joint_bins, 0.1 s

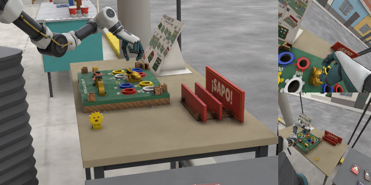R joints 43 -4 60 -36 -83 59, 627 -286 153, 1 -1 -100, 51 -86 2, 30, tips 15 24 125, 23 69 126, 6 69 125, -10 40 66, -21 39 59. Torso joints 424. Base. Camera -870 -1410 600, 77 56 -31, 58 -81 -4

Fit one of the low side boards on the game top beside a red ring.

127 128 129 128 128 128 80 128 128 128 128 128 128 128 128 128 128 128 128 128 128 128 128 141 119 117
